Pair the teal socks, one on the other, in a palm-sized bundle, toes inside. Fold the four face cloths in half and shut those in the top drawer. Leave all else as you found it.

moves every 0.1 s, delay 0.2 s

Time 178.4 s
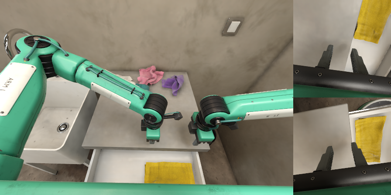C549 R552634308500600500498500400041e640554296 L506634309500600500498500400040e421550333

hold
hold
R496496501 L485494512
R492494505500500500503 L471490527500500500503
R489494507 L464488533
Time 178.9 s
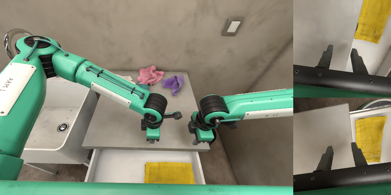C549 R552634308500600500498500400041e640554296 L506634309500600500498500400040e421550332

R489494507 L465488532
R491494506 L466487531
R492494505 L467488531e465490485
R492494506 L467488532
R492493507500500500503 L466488532501500500503
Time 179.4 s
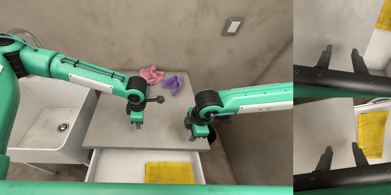C549 R548632312500600500498500400044e636552300 L489629325500600500498500400043e400546326

R491493507 L466488532
R491494506 L466488531500500500500
R491494506 L467487532
R492494505 L467489532e482497488
R495496503 L470498533501500500500e488500492
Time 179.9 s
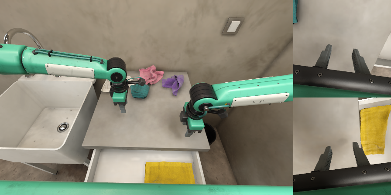C549 R544628316500600500498500400047e632550304 L470622343500600500498500400046e384543317

L472507534502500500500e492504495
L473511534
L473510534502500500500
R500499499 L472510534
L472510534502500500500
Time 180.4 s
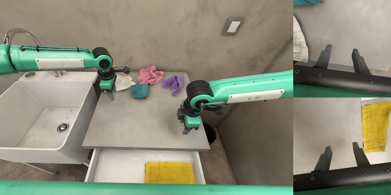C549 R541627317500600500498500400047e630550306 L454623361500600501498501400046e377544313

L473511534502500500500
L473511534502500500500e504508504
L473511534502499500500e506506505
L475509532502499501500
L485505519502500501500
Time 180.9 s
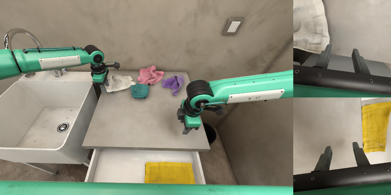C549 R541627317500600500498500400047e630549306 L440628379501600503498503400046e377549313

L496500506
hold
hold
hold
L500500499
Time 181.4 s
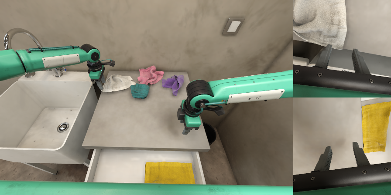C549 R541627317500600500498500400047e630550306 L431632389500600505498505400046e378551314

R500500500 L501500499
R501500500
L501499499
hold
hold
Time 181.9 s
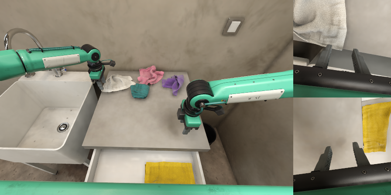C549 R542627318500600500498500400047e630550306 L432632389500600505498505400046e378551314

hold
L500506501
L500513502
L500517503
L500517504
L500516503
